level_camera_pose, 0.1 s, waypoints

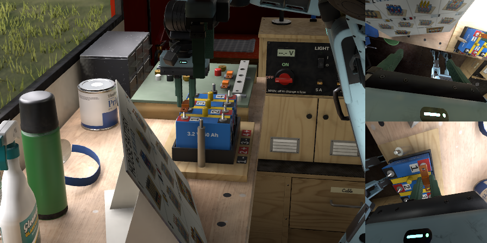R 0 514 1351, 1 100 0, -99 1 16, 18. L 34 324 1060, 0 100 0, 17 0 99, 110. Base. Camera 669, -1 39 92, 100 2 0
R500628588501600500401501516018 L508581515500600500517500599110 B500500500

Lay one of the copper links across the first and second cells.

R500632588500600500401500516000
